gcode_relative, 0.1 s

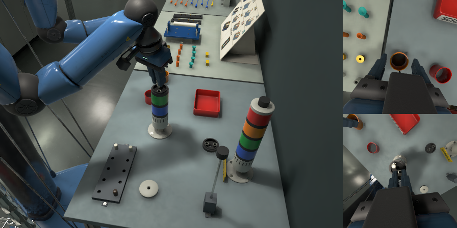R 462 52 1057, 14 22 -97, 84 -54 0, 11. L 437 376 885, 37 -2 -93, -4 -100 0, 68. Base. Camera 544 -560 1503, -5 72 -69, 100 9 2

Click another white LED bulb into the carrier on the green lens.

T1 G91 G1 X0.6 Y0.1 Z0.1 A-0.2 B0.2 C0.0 S0.2
